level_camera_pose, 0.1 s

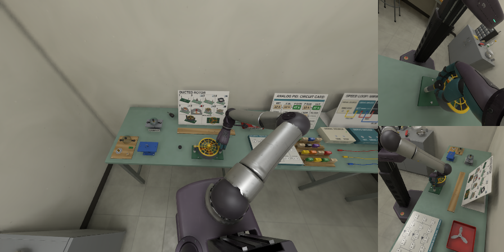R 238 785 435, 1 100 0, -39 0 -92, 21, tips 15 28 124, 24 63 125, 6 65 125, -10 40 62, -21 40 55. Base. Head -10 52. Camera 901, 0 79 61, 100 0 0
R559696359501600500461500408021t500500500i500500500m500500500r500500500l500500500 B500500500 E500500

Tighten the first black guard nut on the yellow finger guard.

R559696359500600500411500455006t503524491i498489497m500488496r500500497l500500498 E501499
